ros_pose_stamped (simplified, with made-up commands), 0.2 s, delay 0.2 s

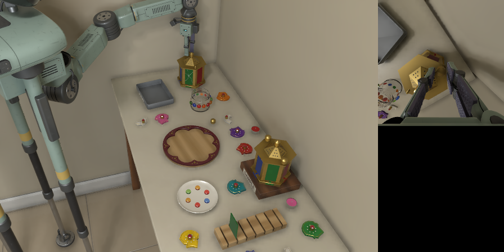R 876 -2 915, 0 0 -100, 90 43 0, 27. Base. Camera -213 -1068 1775, 54 52 -66, 70 -71 2
pose: {position: {x: 0.8763, y: -0.0023, z: 0.9153}, orientation: {x: 0.534, y: 0.845, z: 0.000, w: 0.002}}
gripper: {position: 0.0274}
base: {forward: 0.0000, left: 0.0000, turn_left: 0.000}

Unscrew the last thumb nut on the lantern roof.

pose: {position: {x: 0.8766, y: -0.0030, z: 0.9152}, orientation: {x: 0.862, y: 0.507, z: -0.001, w: 0.001}}
base: {forward: -0.0001, left: -0.0001, turn_left: -0.001}
